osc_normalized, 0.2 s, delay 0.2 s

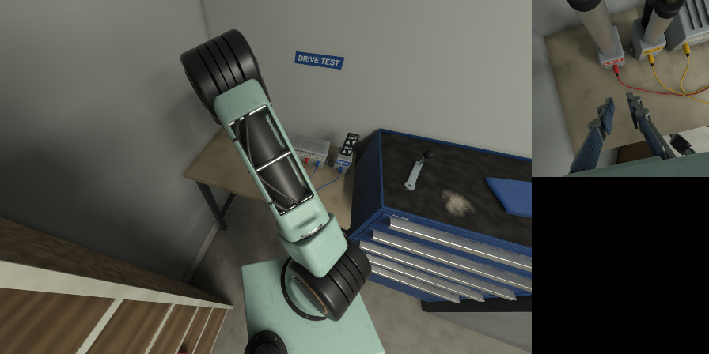R 655 135 187, 23 -16 -96, -53 -85 1, 28. Camera -7 120 713, 60 -12 -79, -20 -98 0

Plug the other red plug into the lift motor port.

done
